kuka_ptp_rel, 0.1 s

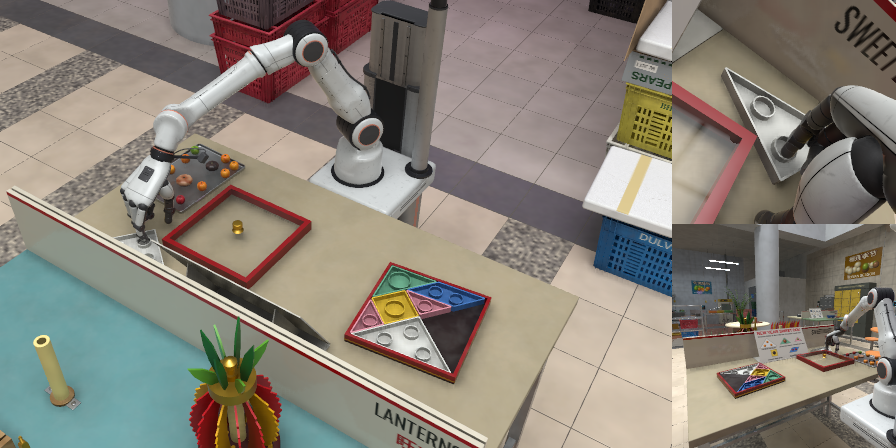R joints 30 24 93 23 39 -63, 684 -258 26, 0 0 -100, 100 1 0, 45, tips 21 21 176, 22 112 178, 9 62 105, -14 57 94, -31 55 84. Torso joints 342. Base. Camera 1650 963 1348, -63 -41 -66, -56 83 2

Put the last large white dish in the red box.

PTP_REL {A1 0.09, A2 -0.02, A3 0.04, A4 0.06, A5 0.03, A6 -0.14}
GRIP(44.8)
